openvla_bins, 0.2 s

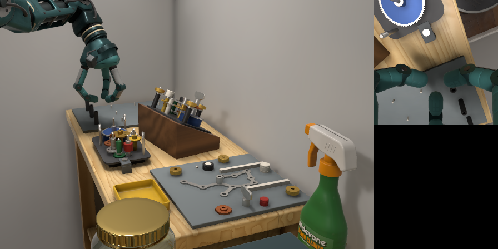R -216 -59 1070, -1 95 32, -85 -17 49, 22, tips 0 -20 136, 17 10 136, -17 10 136. Base. Camera 379, 1 -95 -32

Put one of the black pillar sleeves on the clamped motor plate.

113 120 150 128 95 117 39 128 128 128 128 128 128 128 128 128 128 128 128
